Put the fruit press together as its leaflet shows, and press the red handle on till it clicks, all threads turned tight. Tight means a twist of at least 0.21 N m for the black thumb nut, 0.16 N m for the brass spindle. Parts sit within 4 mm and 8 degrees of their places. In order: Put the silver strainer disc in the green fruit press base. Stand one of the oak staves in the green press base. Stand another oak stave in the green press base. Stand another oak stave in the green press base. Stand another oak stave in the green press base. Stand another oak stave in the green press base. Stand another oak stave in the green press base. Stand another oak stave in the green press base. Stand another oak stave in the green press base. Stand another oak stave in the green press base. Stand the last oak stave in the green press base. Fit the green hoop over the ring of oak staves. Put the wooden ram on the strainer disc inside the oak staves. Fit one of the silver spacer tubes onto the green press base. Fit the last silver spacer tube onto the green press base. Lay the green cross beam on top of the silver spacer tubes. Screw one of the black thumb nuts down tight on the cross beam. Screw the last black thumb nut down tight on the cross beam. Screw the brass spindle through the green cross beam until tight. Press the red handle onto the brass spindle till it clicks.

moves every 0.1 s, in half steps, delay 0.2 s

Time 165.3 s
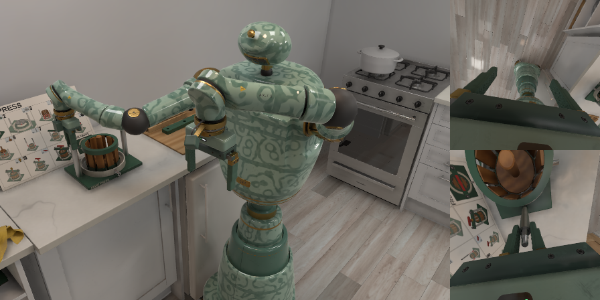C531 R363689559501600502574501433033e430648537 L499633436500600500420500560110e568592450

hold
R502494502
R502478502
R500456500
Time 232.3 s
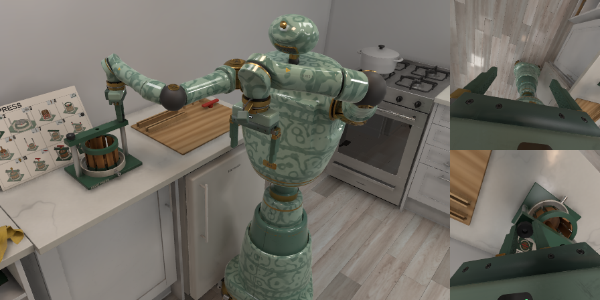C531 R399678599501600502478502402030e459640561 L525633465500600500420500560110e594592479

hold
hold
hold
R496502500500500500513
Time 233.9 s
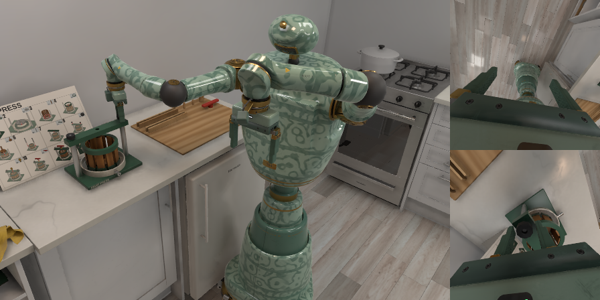C531 R399678599500600501570500429043e460630560 L525633465500600500420500560110e594592479

R502498502502394500500
R502498502502394500500
R502498500500394500500e504452508
R502500500500394500500
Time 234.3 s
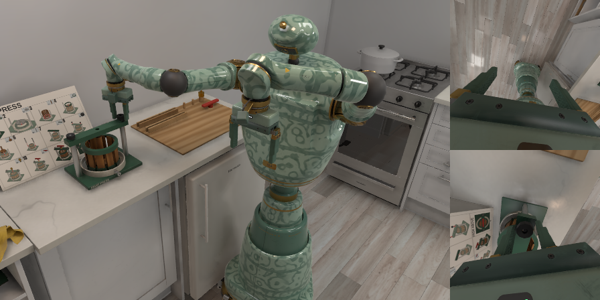C531 R399678599500600501600500493043e461620560 L525633465500600500420500560110e594592479

R502498502500394500500
R500498502500394500500
R500498502500394500500e501452522
R502500502500394500500
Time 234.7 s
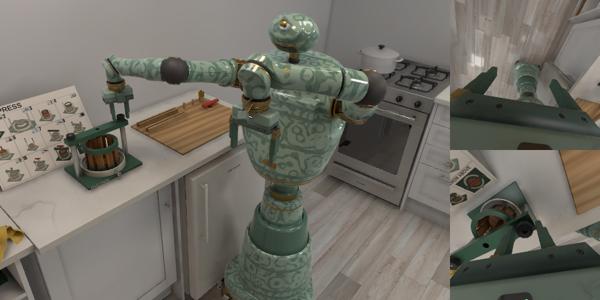C531 R399678599501600501566499576043e461610563 L525633465500600500420500560110e594592479

R502498500500394500500
R500496500500394502500
R500498502500394500500
R500500502500394500500
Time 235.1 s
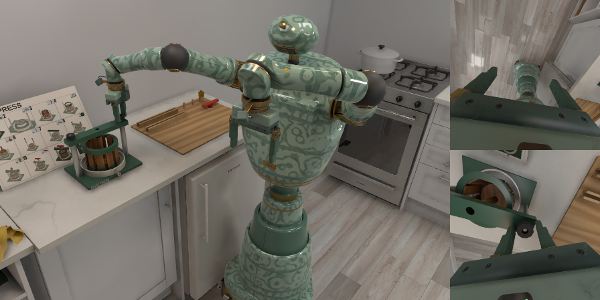C531 R399678599500600501489499599043e462600569 L525633466500600500420500560110e594592479

R500500502500394500500e498458540
R502498500500398500500
R500498500500418500500
R500498502500444500500
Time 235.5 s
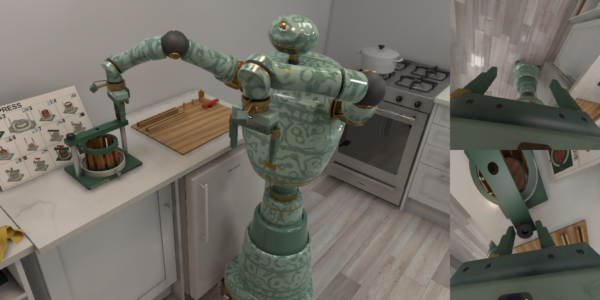C531 R399678599500600501422499563043e461592577 L525633466500600500420500560110e594592479

R500498500500472500500
R502500500500492500500
hold
R500498502498500500460
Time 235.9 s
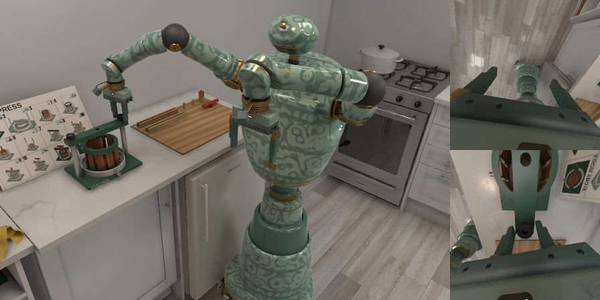C531 R399678599500600502411499547043e461589580 L524633465500600500420500560110e594592479

R500498502500500500460
R500498500500502500468
hold
R502498500500508500500
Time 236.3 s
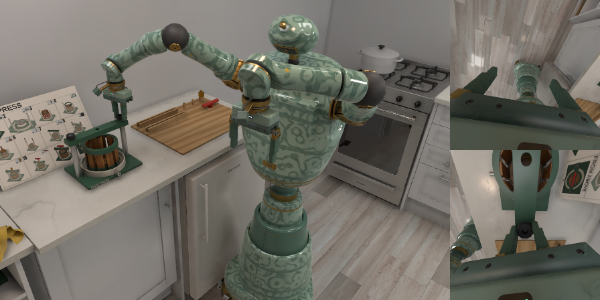C531 R399678599500600501412499547030e461589580 L524633466500600500420500560110e594592479

R502500500500542500500
R502500500500580500500
R502500500500598500500
R502500500500602500500
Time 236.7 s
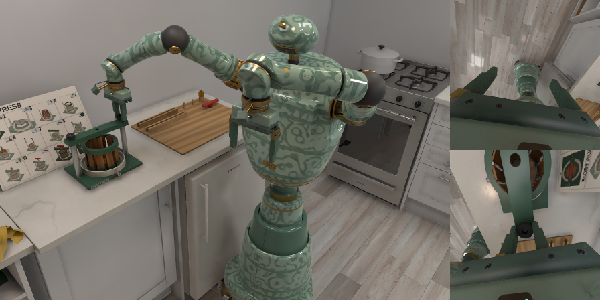C531 R399678599500600501438499579030e461592576 L524633466500600500420500560110e594592479

R502500500500602500500
R502500500500600500500
R502500500500600500500
R502500500500600500500e499536478
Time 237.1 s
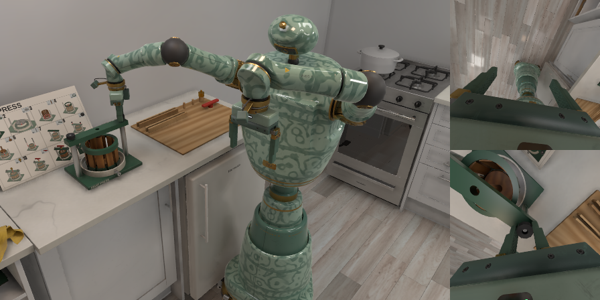C531 R399678599500600501511499599030e461601568 L524633466500600500420500560110e594592479

R502500500500600500500
R502500500500600500500
R502498498500600500500
R502498498500600500500
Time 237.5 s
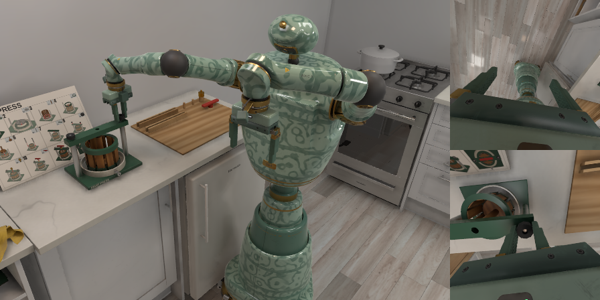C531 R399678599500600501571499570030e461610564 L524633466500600500420500560110e594592479

R502498498500600500500
R500498498500600500500e500538490
R500498498500600500500
R500498498500602500500
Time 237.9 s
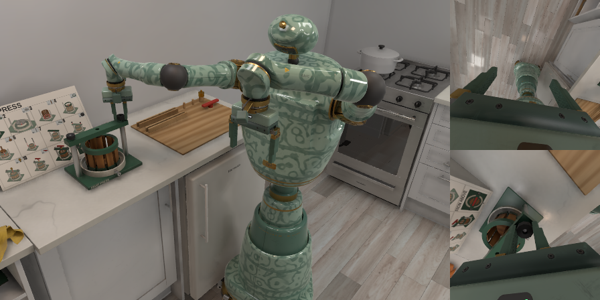C531 R399678599500600501600500491030e461619561 L524633466500600500420500560110e594592479

R500498498500602500500
R500498498500600502500
R500498500500600502500e498536498
R500498500500600500500
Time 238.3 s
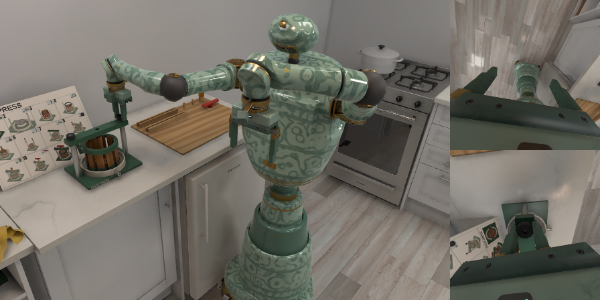C531 R399678599500600501565501424030e460629560 L524633466500600500420500560110e594592479

R500498500500600500500
R500498500500600500500
R500498500500600500500
R500498500500600502500
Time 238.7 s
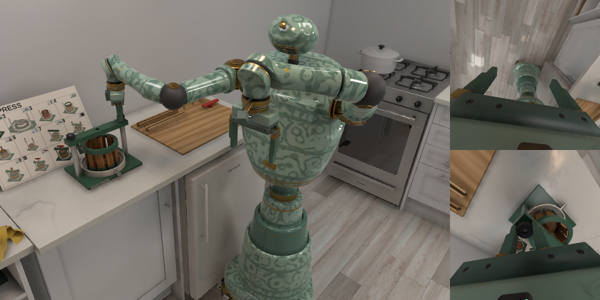C531 R399678599501600501493501400030e459637560 L524633466500600500420500560110e594592479

R500498500502600502500
R500498500500602500500e495532512
R500498500500602500500
R500498500500594500500
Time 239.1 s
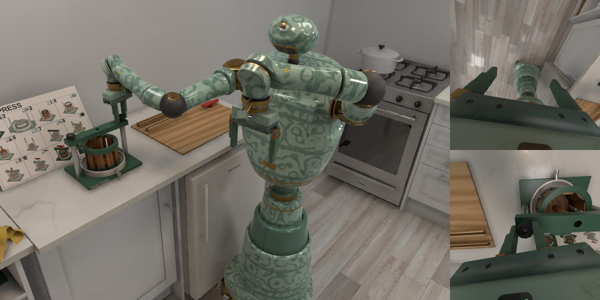C531 R399678599501600501432501427030e458646563 L524633466500600500420500560110e594592479

R500498500500558500500
hold
hold
hold
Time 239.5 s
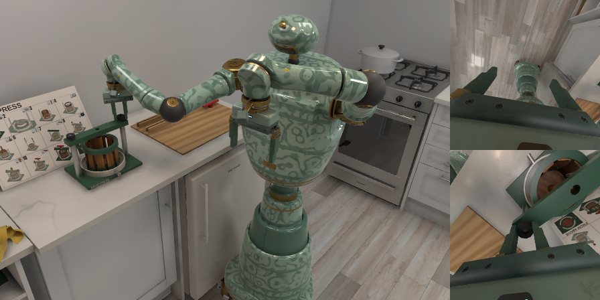C531 R399678599501600501407501464030e457650565 L525633466500600500420500560110e594592479

R500498500500500500513
hold
R500498502
hold
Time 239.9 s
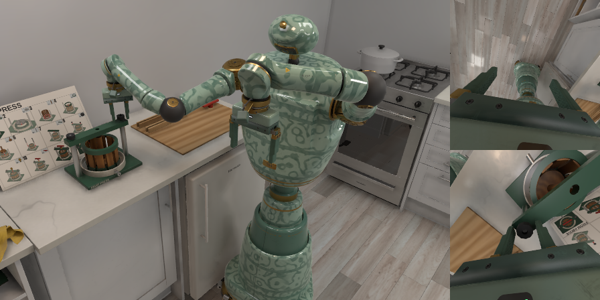C531 R399678599501600501407501464043e457650565 L525633465500600500420500560110e594592479

R502498504500492500500
R500500502500454500500
R500500500500414500500
R502498500500396500500
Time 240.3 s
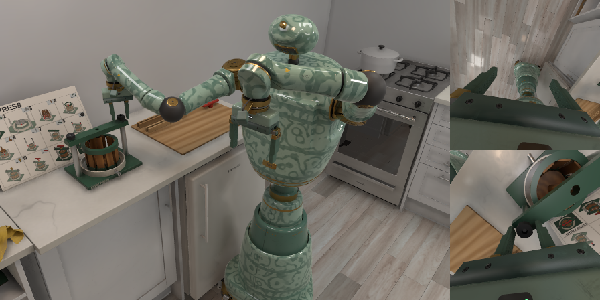C531 R399678599501600501413501450043e457649564 L525633466500600500420500560110e594592479

R502498500500394500500e507456484
R500498500500394500500
R500498500502394500500
R500498500502396502500
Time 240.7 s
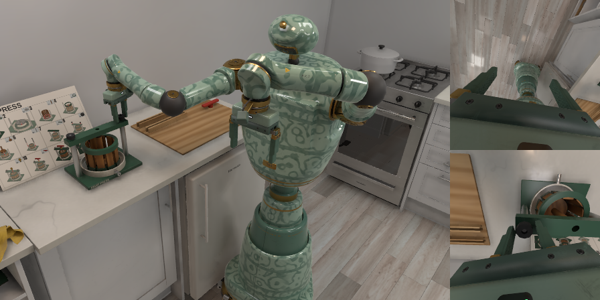C531 R399678599501600501486501401043e459640561 L525633465500600500420500560110e594592479

R502498500500396500500
R502498502500394500500e508452494
R502498502500394500500
R502498500502394500500
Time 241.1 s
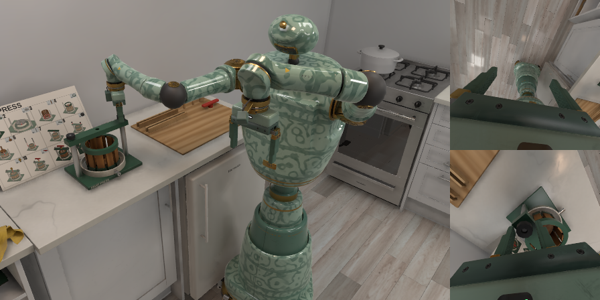C531 R399678599500600501554501416043e460631560 L524633465500600500420500560110e594592479

R500498500502394500500
R500498500500396500500
R502498502500396500500e502452508
R502498502500394500500
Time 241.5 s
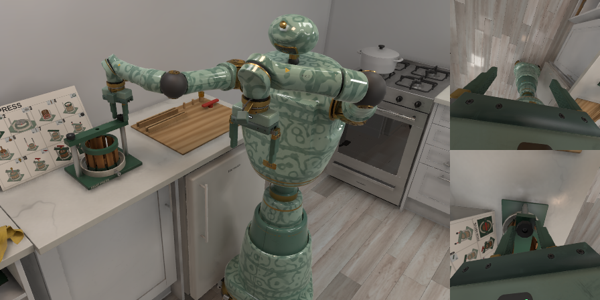C531 R399678599500600501600500492043e461622560 L524633465500600500420500560110e594592479

R502498502500394500500
R502498502502394500500
R502498500500394502500
R500498500500396500500e503450522
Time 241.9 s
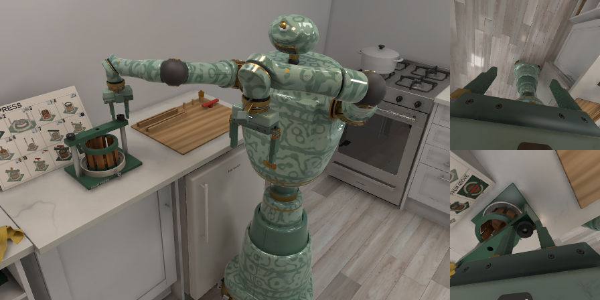C531 R399678599500600501581499559043e461612563 L525633465500600500420500560110e594592479

R500498502500396500500
R500498502500394500500
R502500502500394500500
R500498500500394500500
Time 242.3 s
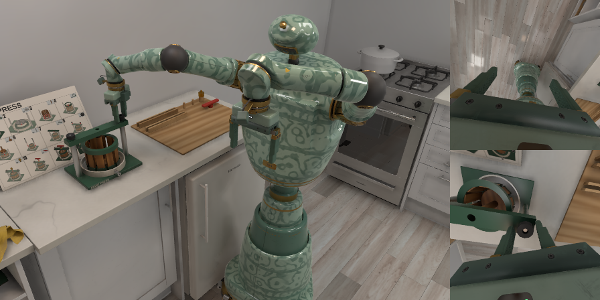C531 R399678599500600501502499600043e461602568 L524633466500600500420500560110e594592479

R500498502500396500500
R502498502500396500500
R502500502500398500500
R500498500500418500500
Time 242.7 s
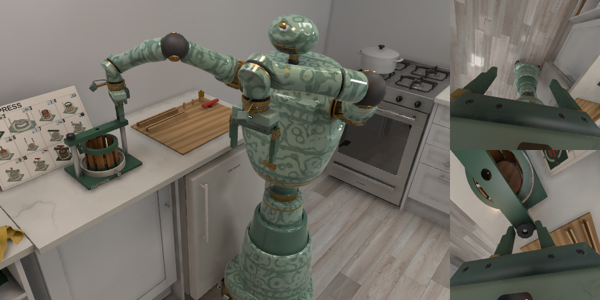C531 R399678599500600501436499577043e461593575 L524633465500600500420500560110e594592479

R500498500500444500500
R500498500500470500500
hold
hold
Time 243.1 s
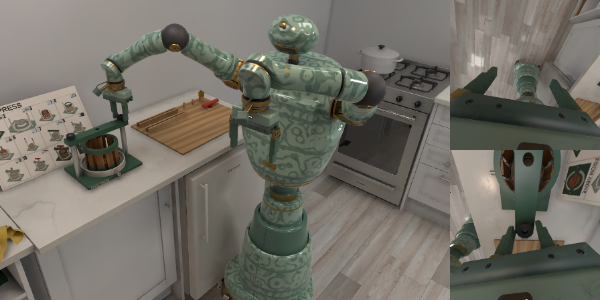C531 R398678599500600501408499540043e461589580 L525633465500600500420500560110e594592479

R502500500500502500460
R502500500500502500460
R500500502500500500469
hold
